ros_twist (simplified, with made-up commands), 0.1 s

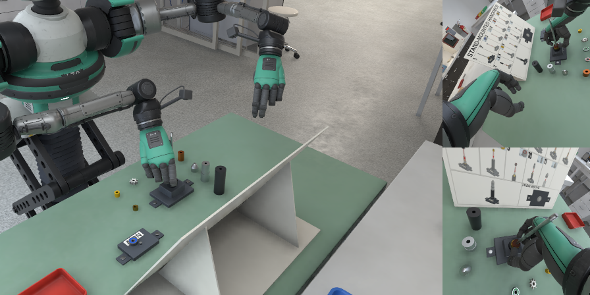R 502 12 48, 8 22 -97, 82 -57 -7, 14, tips 18 26 106, 17 68 107, 6 43 74, -10 40 66, -21 39 59. L 565 263 175, 0 -1 -100, -58 81 -1, 27, tips 15 -26 124, 24 -68 126, 7 -67 125, -10 -40 66, -22 -39 60. Base. Camera 1066 -528 656, -51 66 -55, 76 64 6

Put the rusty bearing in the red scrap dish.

right_twist: {linear: {x: 0.007, y: -0.007, z: -0.004}, angular: {x: 0.00, y: 0.00, z: 0.09}}
right_gripper: {position: 0.013}
right_thumb: {thumb_x: -0.001, thumb_y: 0.021, thumb_z: 0.000}
right_index: {index_x: 0.001, index_y: -0.020, index_z: 0.001}
right_middle: {middle_x: 0.000, middle_y: 0.000, middle_z: 0.000}
right_ring: {ring_x: 0.000, ring_y: 0.000, ring_z: 0.000}
right_little: {little_x: 0.000, little_y: 0.000, little_z: 0.000}
left_twist: {linear: {x: 0.000, y: 0.000, z: 0.000}, angular: {x: 0.00, y: 0.00, z: 0.00}}
left_gripper: {position: 0.027}
left_thumb: {thumb_x: 0.000, thumb_y: 0.000, thumb_z: 0.000}
left_index: {index_x: 0.000, index_y: 0.000, index_z: 0.000}
left_middle: {middle_x: 0.000, middle_y: 0.000, middle_z: 0.000}
left_ring: {ring_x: 0.000, ring_y: 0.000, ring_z: 0.000}
left_little: {little_x: 0.000, little_y: 0.000, little_z: 0.000}
cmd_vel: {linear: {x: 0.000, y: 0.000}, angular: {z: 0.00}}
